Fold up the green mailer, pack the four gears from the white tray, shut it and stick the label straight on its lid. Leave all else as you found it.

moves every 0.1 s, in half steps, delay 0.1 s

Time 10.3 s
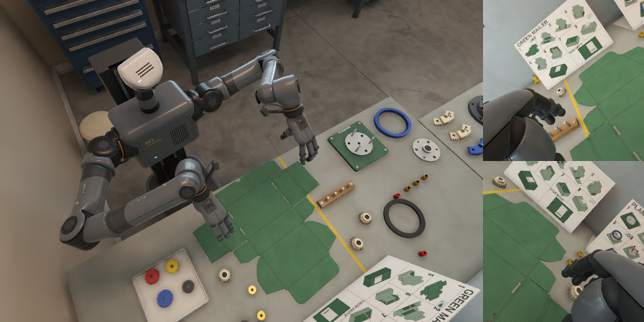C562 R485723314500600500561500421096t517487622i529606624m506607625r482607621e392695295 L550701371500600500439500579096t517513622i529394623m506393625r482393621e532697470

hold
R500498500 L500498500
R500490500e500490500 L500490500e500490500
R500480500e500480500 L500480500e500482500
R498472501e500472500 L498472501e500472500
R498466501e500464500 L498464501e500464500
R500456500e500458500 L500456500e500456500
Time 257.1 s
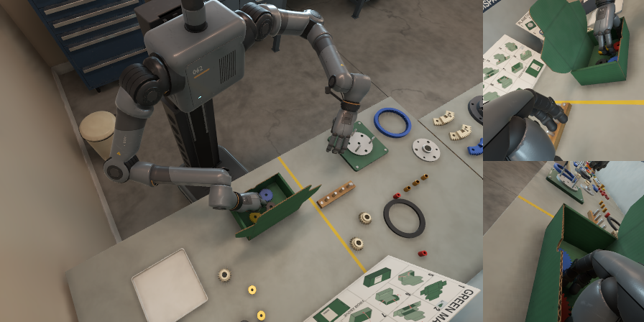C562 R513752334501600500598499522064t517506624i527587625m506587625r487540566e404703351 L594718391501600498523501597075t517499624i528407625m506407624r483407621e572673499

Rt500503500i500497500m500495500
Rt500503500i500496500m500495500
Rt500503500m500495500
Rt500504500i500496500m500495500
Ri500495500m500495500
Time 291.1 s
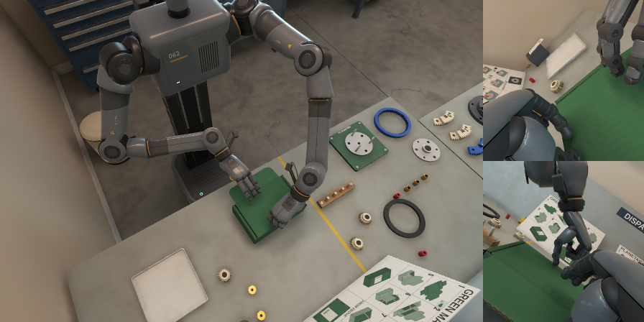C562 R511733348532590470554456428096t516489622i529604624m506606625r482606621e392706371 L538733316503599487574506567006t523467622i525434624m506456575r487460567e557642410

R517486472503500503500t500501501i500499500m500498500r500498500 Lt495515502i502476501
R516490470i500499500 Lt494516502i502476501
R516494470503500501500t500504501i500498500m500496500r500496500 Lt495518503i502477502
R518496474503500501500t500510503m500499500 Lt495519503
R516498475503498501500t500503501i500501499m500498500 Lt495521502i502477501
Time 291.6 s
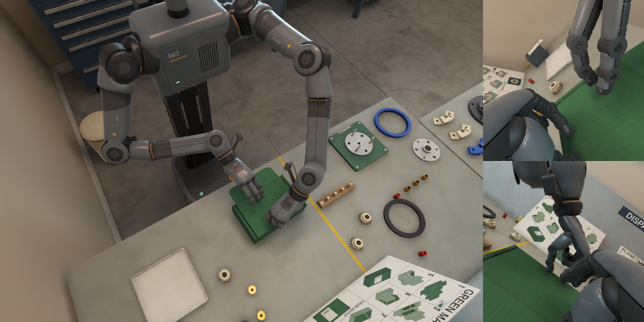C562 R515728343531591472554459427094t516490623i528598626m506603625r482603621e397705368 L536733316503599487574506566011t518471622i526430624m506456575r487460567e557642410

R514500475t500502501i500501500r500497500 Lt496521502
R511504479499498498500t500510502i500498501m500496501r500495500 Lt496521502
R510504481499498496500t500498499i500504498m500498500r500498500 Lt498520502
R510506481496498495500t500501499i500501499m500495500r500495500 Lt499519501i501490500
R511506485495496493500i500500498r500495500 Lt501517501i500501500
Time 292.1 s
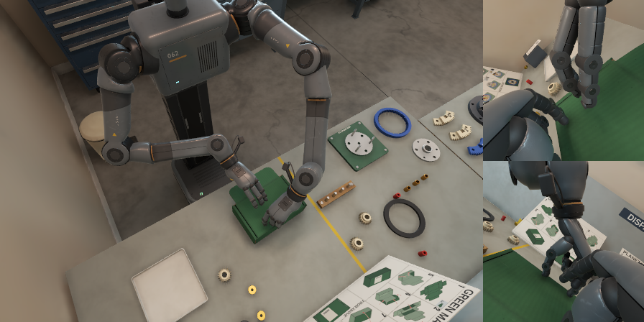C562 R517727339533590471555457428084t516498625i528597626m506600625r483598621e398704366 L535733316505599488575504566030t513479623i528409625m506456575r487460567e557641410

R513508489495496493500t500502500i500497500m500496500e492496497 L512552510t502516501i499506501
R513508489493496494500t500504500i500497500m500495500r500496500 Lt503515501i499509501
R510506488497498497500t500507501i500497501m500498500r500499500 Lt504515502i499513501
R506502493503500503500t501519501i499490501m500495500 L515552511i499516500
R505500496507502508500t501515501i500492501m500497500r500501500 Lt505513502i498519500
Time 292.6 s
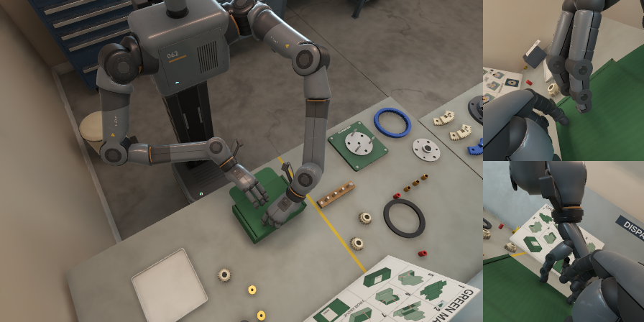C562 R518728337538587468554451432075t517503624i528594626m506594625r483592621e397703366 L534733316504599488575505566031t513482623i527412626m506456575r487460567e556641409

R507500497508502510500t500503500i500498500m500499500r500502500 Lt506512501i498520498
R508500499508504510500t500485499i501509499m500506500r500505500 Li498521498
R506500500508504510500t499481499i501511499m500507500r499506500 Lt506511501i498520497
R506500500508502510500t500487499i501507499m500504500r500503500 Lt506511501i499516497
R506500498507502508500t500491499i501506500m500505500r500504500 Lt506511501i499513497
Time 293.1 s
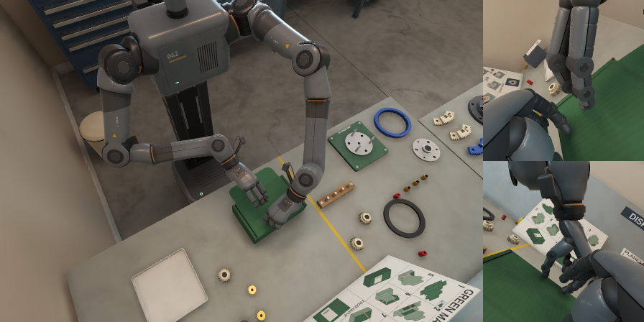C562 R517726339531591473556460427082t517498625i528597625m506597625r483598621e400703365 L535733316505599488575504566018t516479624i525433625m506456575r487460567e556641409

R503498497507504508500t500493499i501505500m500506500r499506500 L507552512i500498500
R501494497508504510500i500505500m500506500 Li501491502
R501486502511504511500t500496499i500503499m500505500r500504500 Lt506516502i501490502
R500480506514504514500t500496499i500503499m500504500r500503500 Lt506516502i501491502
R495476510514504514500i500503499r500503500 L504550511t506517502i501490502
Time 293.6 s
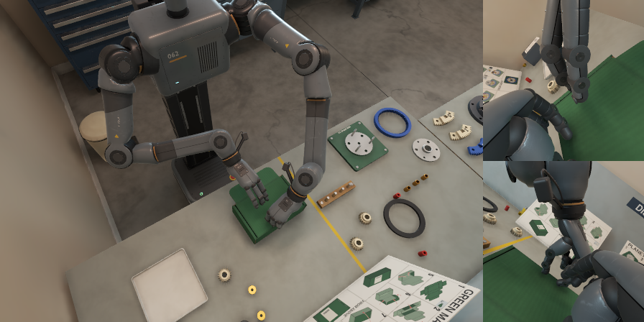C562 R516723340522595480557471423096t517489622i529604624m506605625r482605621e403702363 L536733316506599489575503566014t516476623i525435623m506456575r487460567e556640409

R494474513511504511500e515492490 Lt506518502i501490502
R495474510513502512500 Li501489502
R497476508520500518500 Lt506519502i501489502
R501482504520500518500 Lt506519501i501489502
L507552512i501489502
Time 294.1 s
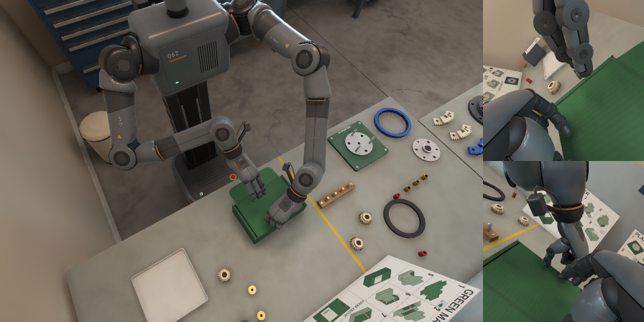C562 R513716345510599493558489419096t516487622i529606623m506607625r482607621e408700360 L535733316506599488575503566017t517478624i526431624m506456575r487460567e556641409

Li501489501
hold
L505552513t505519501i501489501
Li501490501
hold
R508506493 Lt505519501
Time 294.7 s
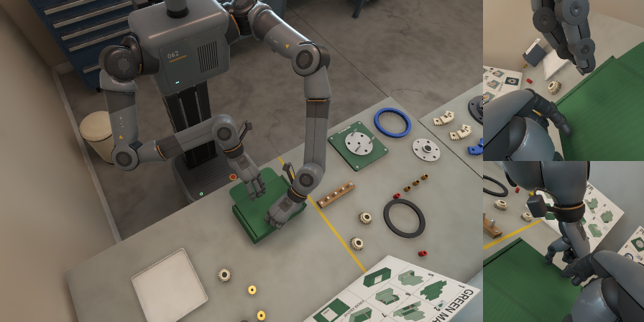C562 R513715346507600496558492419096t516487622i529606623m506607625r482607621e410700360 L536733316505599488575504566019t517478623i526428624m506456575r487460567e556641409

R511508489
R511510489 Lt505520501i501491502
R509508490
hold
hold
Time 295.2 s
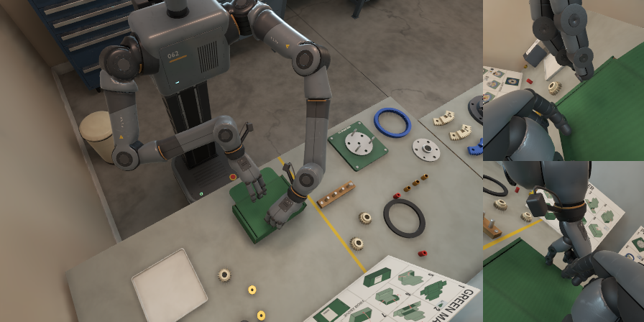C562 R514716345507600496558492419096t516487622i529606623m506607625r482607621e411700360 L536733316505599488575504566019t517478624i526429625m506456575r487460567e556641409

R507506495i500498501r500499500
R508514493503498501500t500502501i500497501r500497500 L506542515i501490501
R509524490503498503500t500508502i499492502m500498500r500495500 L506532515t504520501
R511528489503498503500t500504502i500497501m500496500 L505522513
R510528492503496503500t500510503i500493501r500495500 L504514511t503516500
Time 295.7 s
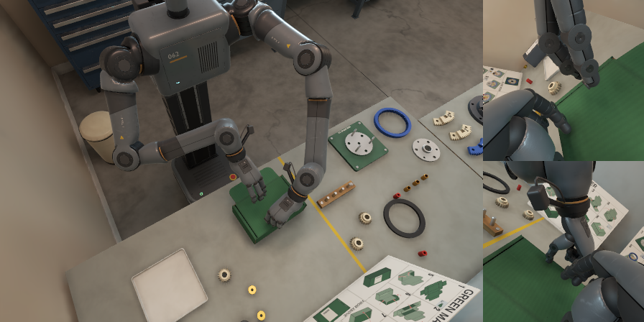C562 R515719344506600497559494419095t517491623i528600625m506606625r482603621e411700360 L536733316505599489575504566026t518483624i526424626m506456575r487460567e557640410

R508526493t500501500i500499499m500499499r500499500 L504512509t502511499i500497500
R507526495501498502500t500503500i500497500m500496500r500496500 Lt501503499
R505526496501498502500i500500499m500495500r500496500 Lt500490500i500502500
R504526494503498501500t500503500i500496500m500495500 Lt499487500i500505500
R504526494503498501500t500503500m500495500r500496500 Lt498484500i499506500
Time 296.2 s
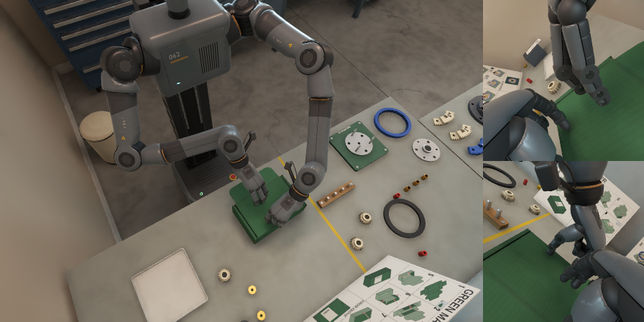C562 R517726343504600499561497421084t517497624i528596625m506599625r483597621e411701361 L537733317504599489575504566039t520494624i527420626m506456575r487460567e558640411

R504526494503498501500m500495500 Lt498484499i499508499
R504526494t500509501i500495501m500497500 Lt498486499i499508499
R502528495501498502500t500500499i500499500m500498500r500499500 Lt498489499i499508499
R502526499t500505500i500497500m500498500 Li499507499
R502524499t500514500i499492500m500494500e496500500 L503508503i500507499
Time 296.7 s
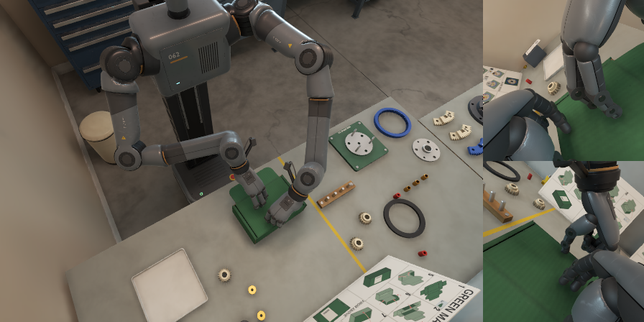C562 R517732341503600501562499422073t517503624i528591625m506594625r483594621e411701361 L536733317504599489575505566017t516475623i526426625m506456575r487460567e557640410

R502516499t500497500i500502500m500501500 L511496496499498498500t500503500i499507499
Rm500501500 L520484486496498495500t501505500
Rt500490499i501507499m500503500 L525484475493498494500i500501500
Rm500503501 L525494471493500494500i500497501
L520512475i500496501
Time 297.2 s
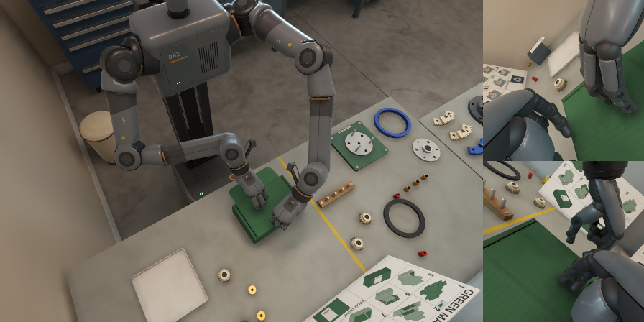C562 R517734341504600499562497422075t517501624i528593625m506592624r483594621e410701361 L540731313507599486574505567017t517478623i525432624m506456575r487460567e557639410

R500508500503500501500i500499500 L518524480497500499500
Ri500499500m500503501 L510536492t500501501
Rm500504501 L504534499501500502500
L498530505505500502500
L495522508508500503500
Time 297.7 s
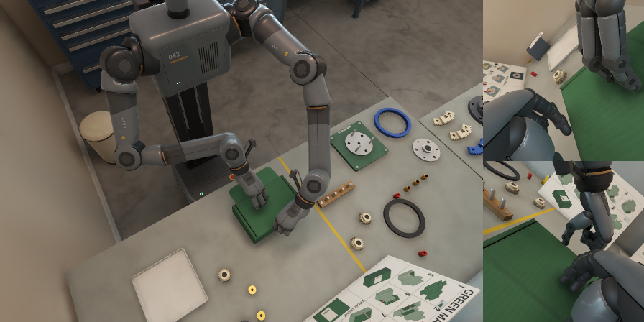C562 R517734341504600499562497422076t517500624i528593624m506592624r483594621e410701362 L543737311507599485574505567020t517479624i526429625m506456575r487460567e554647408

Rm500505501 L496514506
hold
hold
R501516502495500493500t500501500i500499500m500504501r500498500 Lt500500499i500500499
R499522503488498485500t500502500i500498500m500501501
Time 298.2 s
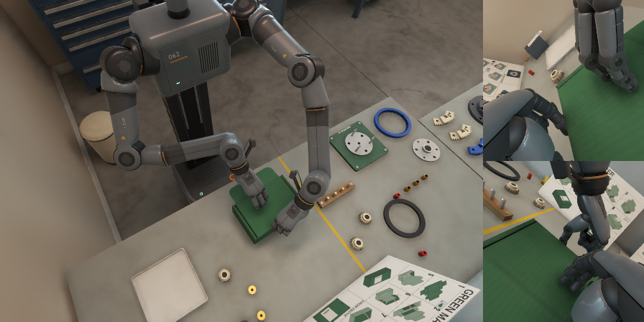C562 R517734341505600499562496422076t517500624i528593624m506593624r483594621e410701362 L542739311505599488574504567020t517479624i526429625m506456575r487460567e553649407

R497524503484498480500t500505500i500496500m500498500r500498500
R496526501481498477500t500514501i499492501m500495500r500496500 Li500499500
R497528499477496474500t501527499i499485500m500491499
R499528498478494476500t502536496i499482499m500488499
R501524497488496485500t502531497i499486499 Li500499501
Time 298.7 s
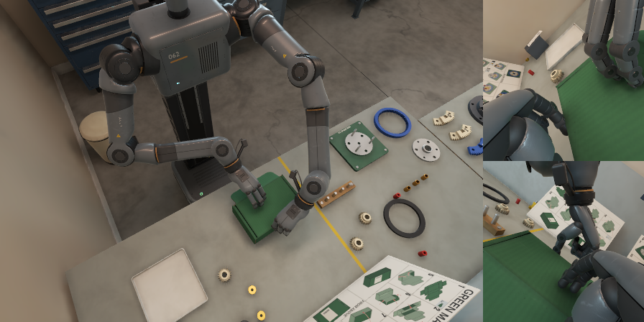C562 R517737341525595479560468426064t516506624i527584625m506589624r484589621e401705367 L542739311505599488574504567019t517479623i526429624m506456575r487460567e553649407

R502520495t502524497i499490499m500493500 Lt500500501
R502512493507500508500t502514499i500496500m500497501
R500504496516502520500t502503500i500501500r500497500e519490478 Lt501500501
R497498499522504524500t501489500i501509500m500504501r500501500
R496494501522504524500t500494500i500503500m500498501r500495500
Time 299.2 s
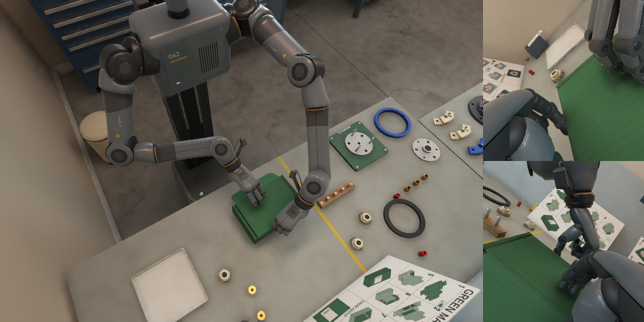C562 R517736342522596483561473426051t516515624i527581625m506586624r484588621e400705367 L542739311505599488574504567020t517479624i526428625m506456575r487460567e553649407

R493490505521504522500t500488500i501507500m500502501r500502500
R492488507521502522500t500487499i501508500m500507500r499506500
R496490506t500491500m500508500 L498500501500500500500
R499496503504500505500m500506500
hold
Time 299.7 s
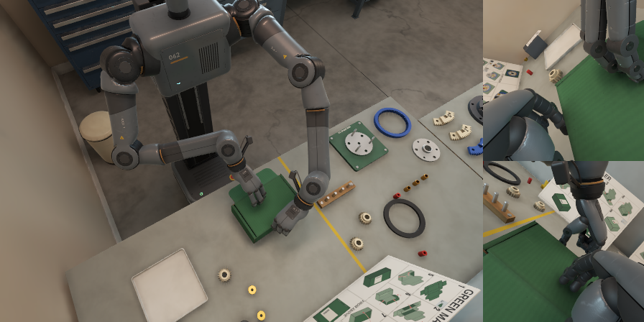C562 R516734344507600497562494422078t517499624i528593625m506594625r483593621e407703363 L542740312505599488574504567020t517479624i526428625m506456575r487460567e553649407

R500500500t500501500
hold
Rm500499500
R499500503 Li500500499
R495498504
R493496505m500499500
Rm500498500
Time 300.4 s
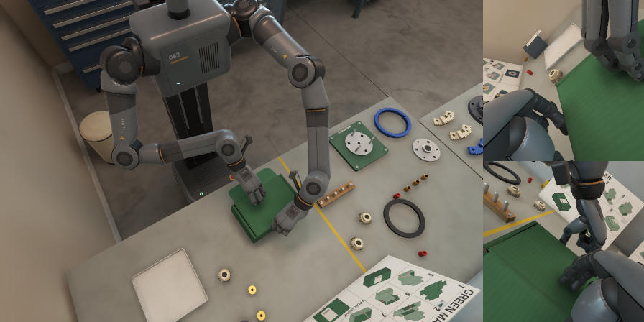C562 R515733345506600498562494422078t517500624i528594625m506596625r483593621e407703363 L542740312505599488574504567020t517479624i526429624m506456575r487460567e553649407

hold
Li500500501
R501500502
Rt500498500i500502500m500501500r500502500
R494502507497500499500
R487504511496500495500t500497500i500503500m500503500r500503500
R486506514493500492500t500497500i500503500m500503500r500504500
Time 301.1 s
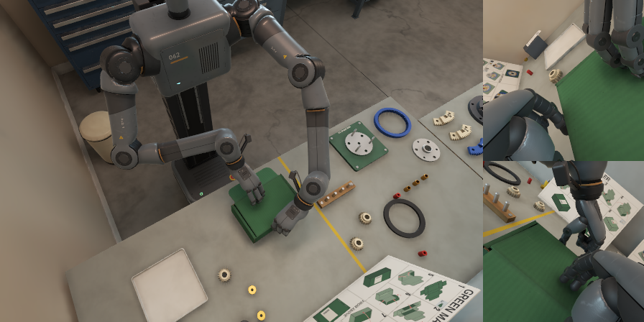C562 R514733346507600496562493422081t517498624i528595625m506596625r483595621e406703364 L542740312505599488574504567020t517479624i526428625m506456575r487460567e553649407

R488508513493502492500t500497500i500503500m500503500e476502509
R492510512490502491500t500496500i500503500m500504500r500504500
R493512509487500488500i500503500
R494514507482500481500t500497500i500503500m500504500r500504500
R496514501478500476500m500503500
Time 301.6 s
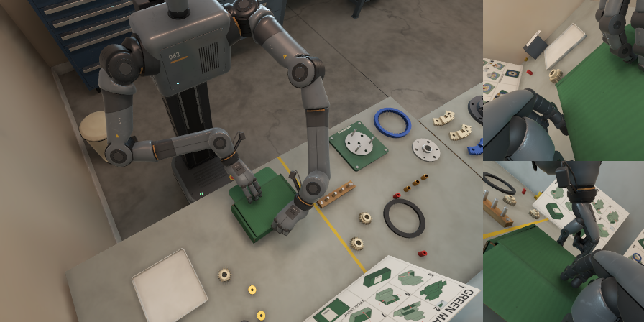C562 R512735348517598486560479423092t516492623i529601625m506602625r483600621e400704367 L542740312505599488574504567020t517479624i526428625m506456575r487460567e553649407

R500514496475498475500
R507510491478496476500t501498500i500502500m500502500r500502500
R510498488486498486500m500501500
R511484483497500497500t501498499r500502500
R514476480t501500500i500503499m500501500r500502500
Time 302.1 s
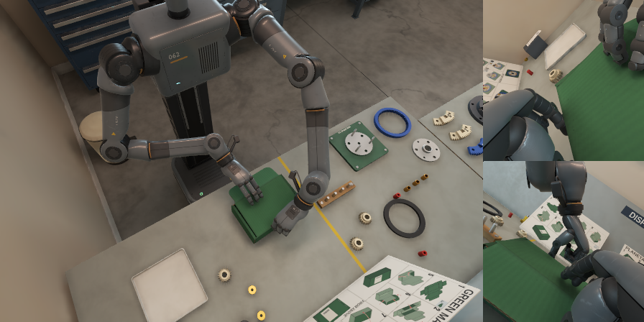C562 R513736346533590470555456429096t517487622i529603625m506605625r482604621e393706372 L542740311505599488574504567020t517479624i526429625m506456575r487460567e553649407

R516476479501502502500t500502501e519492478 Lt500500499
R517476476501502502500t500505502e521492477
R516478475503500501500t500509503i500499500m500498500r500498500 Li500500499
R518482474503500501500t500511504
R518486474501500502500t500507503m500498500
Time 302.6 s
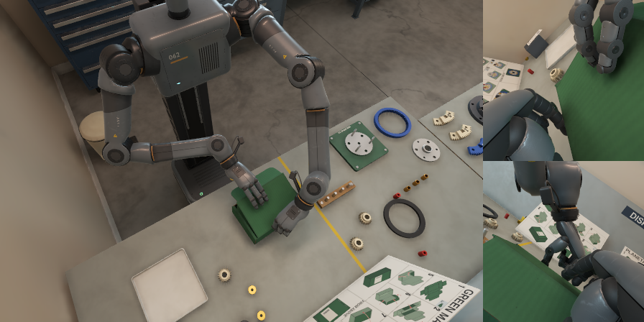C562 R517731341532591472556458428096t517483620i529604624m506605625r482605621e397704368 L543740311505599488574504567019t517478623i526429625m506456575r487460567e553649407

R516488475501500502500t499510503i500498501m500497500r500497500
R515492477t500504501i500495501r500498500 L495500504
R512494480t500506502i500496501m500499500r501494500
R511494483500498500500t500508503i500495501m500499500 Lt500501501i500499501
R509496484499496498500t500510503i500498500
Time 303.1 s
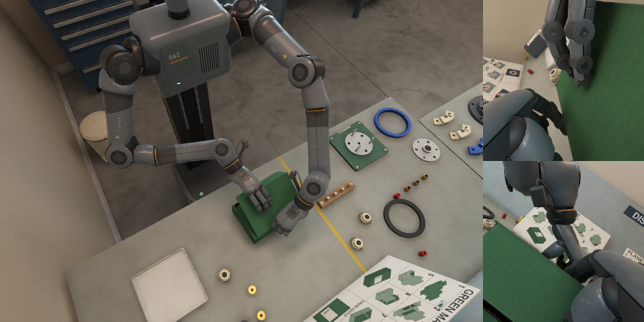C562 R521729336531591473556459428096t517486621i528600625m506602625r483599621e401703365 L542740311505599488574504567019t517478623i526429624m506456575r487460567e553649407

R508498486496496495500t499510503i500496500m500497500r500496500
R506500487493498494500t499507502i500497500
R505500490493498492500t499507502i500495500m500496500r500496500
R505500492495496491500r500497500
R503500492495496493500
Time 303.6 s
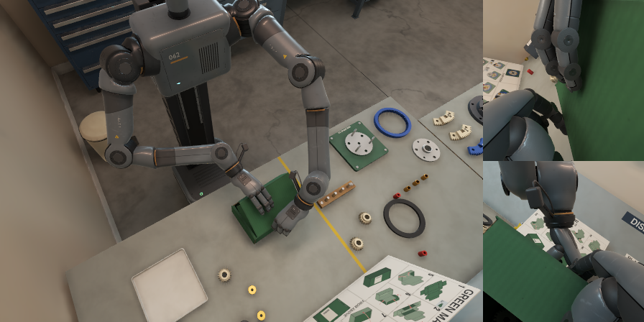C562 R522728333536588470556453432086t517493624i528594625m506598624r483594621e401703365 L542740311505599488574504567021t517479624i526428625m506456575r487460567e553649407

R502498495499500498500m500499500
R499498498504502505500t500505501i500499500m500499500r500499500 Li500501500
R498496501505504509500t500505501m500498500r500498500
R499494503505504509500t500505501i500499500 Lt500500499
R499494503507502508500t500503500i500500501m500499500r500501500e510490488
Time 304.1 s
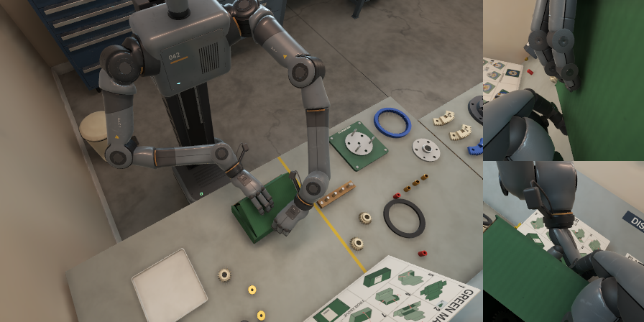C562 R522728333534589471557456430082t517496624i528593625m506596624r483591621e401703364 L542740312505599488574504567021t517479624i526428625m506456575r487460567e553649407

R499494503507502508500t500499500i500504500m500503500r499506500
R497494503507504508500t500496499i501506500m500506500r499507500
R497494503508504510500i501506499m500505500r499508500 Li500501499
R498490505508502510500t500495499i501506499m500505500r499508500
R497486508507502508500r500505500
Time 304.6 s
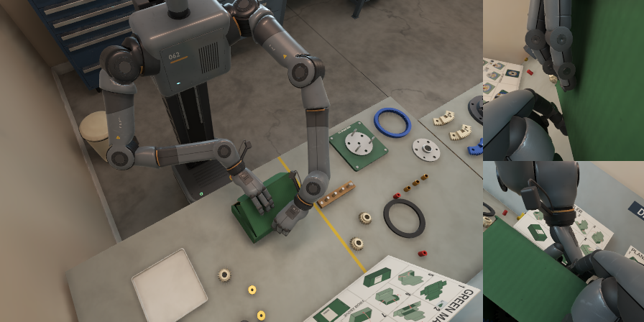C562 R521726334527594477558465426093t517491623i528600625m506601625r483600621e404701362 L542740312505599488574504567020t517479623i526429625m506456575r487460567e553649407

R494478511511504511500t500496499i500505499m500505500r499505500
R492472514514506514500t500501500i500501500m500501500r500501500 Li500499500
R491468516511504513500t500499500i500502500m500503500r500503500
R488468520508502510500
R491468514514500514500e520488484 Li500499501
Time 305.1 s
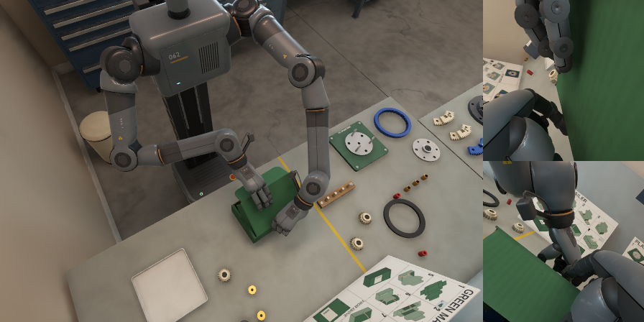C562 R519720338517598486558479421096t517486621i529605624m506606625r482606621e408700360 L542740312505599488574504567020t517479623i526429624m506456575r487460567e553649407

R492474512521500520500t500501501e531482480
R497484508517500515500
hold
hold
Li500501500
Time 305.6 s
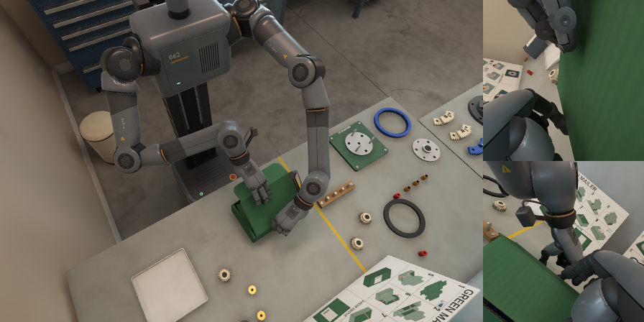C562 R518716340507600497560494420096t517487622i529604624m506607625r482607621e413697357 L542740312505599488574504567021t517479623i526428625m506456575r487460567e553649407

hold
hold
hold
hold
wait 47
R503494497511500511500 L496500501503502501500
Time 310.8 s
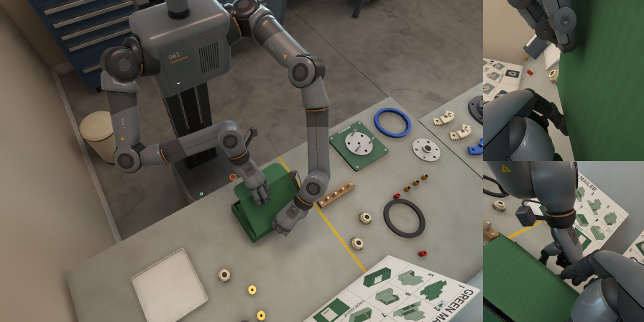C562 R517716340507600497560493420096t517487622i529604624m506607625r482607621e413697357 L542740312505599488574504567020t517479623i526429625m506456575r487460567e553649407

R506490493522500519500t500501501i500501500m500499500r500498500 L494500502
R508488493526500522500r500499500
R506490493521500522500t500503501i500498500m500497500r500497500
R506490493517500517500t500503501i500498501
R506494493513500512500t500504501i500496501m500498500
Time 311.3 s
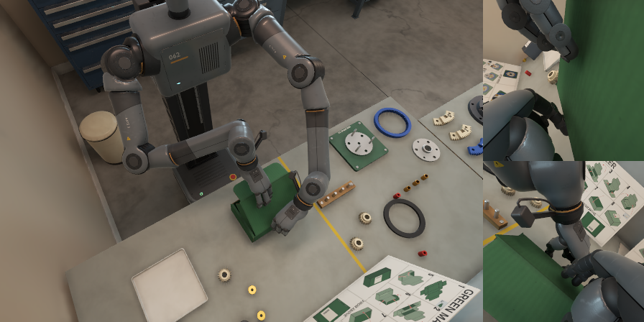C562 R518714339490598515559518421096t517489622i529603624m506605625r482604622e422694355 L541740312504599489575504566020t517479623i526429625m506456575r487460567e553649407

R505498492510498509500t500504501r500497499
R506500493510498509500t500511503i499492502m500497501r501494500
R504502494507498506500t500504500i500497500m500495500r500497500
R504506494501498502500t500504500i500497500r500495500
R503508497497498497500i500499499m500496500
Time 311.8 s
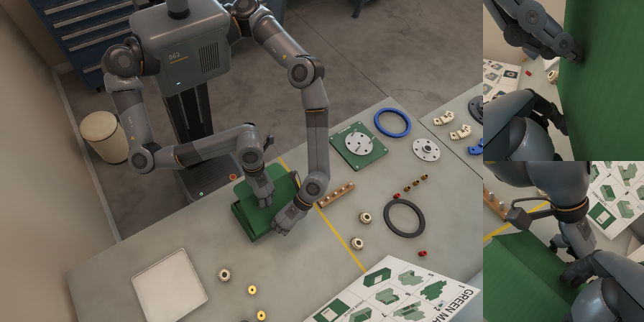C562 R520714338482596523558529424084t517498624i528597626m506600625r483599621e428691353 L541740312505599489575504566020t517479623i526429625m506456575r487460567e553649407

R499510498493498492500t500502499i500498499m500495500r500496500
R498514501484498487500t500503500i500497500r500496500
R498516501478500481500t500504500i500496500m500496500r500495500
R497516503479500478500t500504500i500495500m500495500r500495500
R497516503479498478500t500505500m500495500r500495500
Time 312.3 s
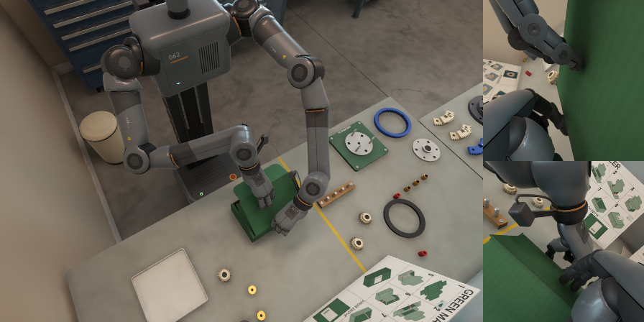C562 R520717337493599510561512422077t517500624i528592625m506594625r483592621e423694355 L541740312505599489575504566020t517479623i526429625m506456575r487460567e553649407

R498514501481498479500t500505500i500496500m500495500r500496500
R500514500482498481500t500501500i500495500m500495500r500495500
R499512498485496482500m500495500r500496500
R499512498485496484500i500495500m500495500r500495500 Li500499499
R501510497485496484500t500501500i500495500m500495500r500496500
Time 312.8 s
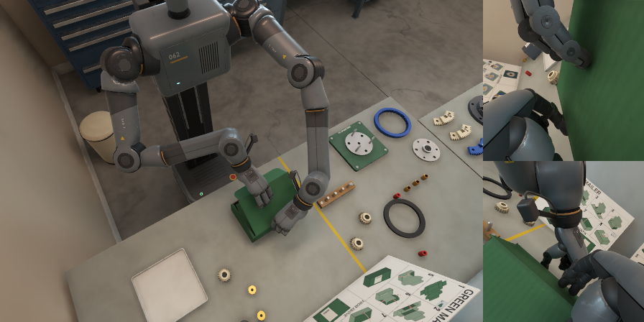C562 R520720337511599494563489423069t517500623i527586625m506586625r484585621e412698358 L541740312505599489575504566020t517479623i526429625m506456575r487460567e553649407

R501510497488496485500t500510501i500497500m500499500r500496500
R500508496491496486500t500510501
R502508495491494486500t500511501i500498500m500499500r500497500e475502503
R502506495491494488500t500509500 Lt500500501
R500506496492494490500t500508500i500498500r500498500 Li500500501
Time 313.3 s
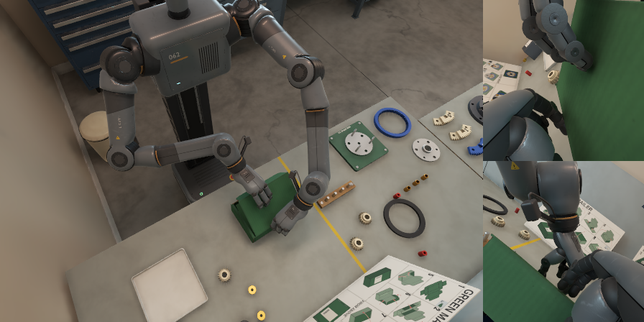C562 R521722336523596485564473428061t517505624i527581625m506583625r484580621e405700360 L541740312505599489575504566020t516479623i526428624m506456575r487460567e553649407

R500504496492494490500t500508500i500498500m500498500r500497500
R502504495495494491500i500498500 Lt501499500
R502504495497494493500
R502504495497494493500
hold
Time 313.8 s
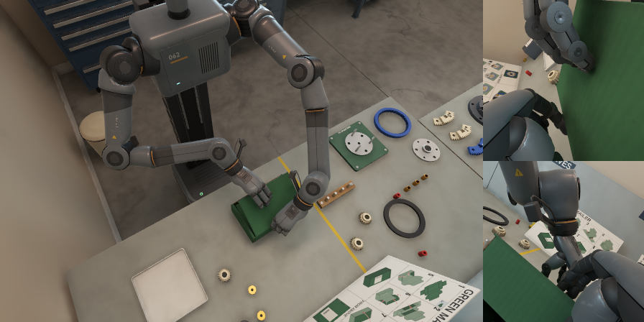C562 R521723335531593482566465433055t517508624i526579625m506581625r485577621e401701362 L541740312505599489575504566020t517479624i526428625m506456575r487460567e553649407

R500502496499498498500
hold
R501502497
hold
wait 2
R496512501496502495500
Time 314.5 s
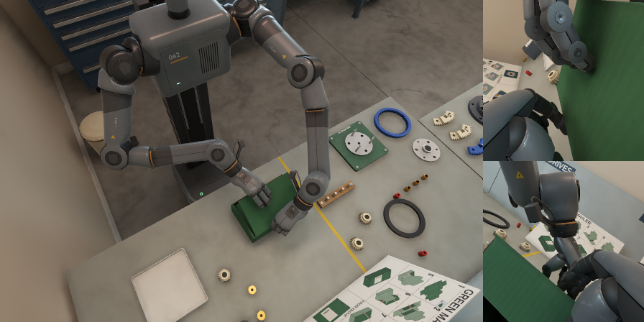C562 R522723335533593482566463435054t517509624i526579625m506581625r485577621e400701362 L541740312505599489575504566020t517479624i526428625m506456575r487460567e553649407

R492522507493502492500 Li500501499
R491526510493502492500t500507500i500497500m500497500r500499500 Lt501500500
R491524510496504495500m500497499r500497500
R494522511500506500500i500496499m500497499 Li500501500
R494518511502506506500t500507499i500495499
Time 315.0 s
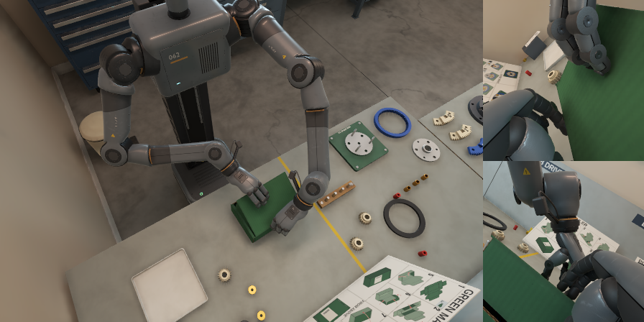C562 R520727337537590477563457435052t517510624i526579625m506579625r485575621e397704367 L541740312505599489575504566020t517479624i526429624m506456575r487460567e553649407

R495512508506506510500
R495506508510506515500t500505500i500497500m500498500r500499500
R497502508513508517500t500500501i500500501m500499500
R497500508515508518500t500498500i500501500e526492484 Li500499501
R498498507515506518500t500496500m500500499r500501500 Lt499500500
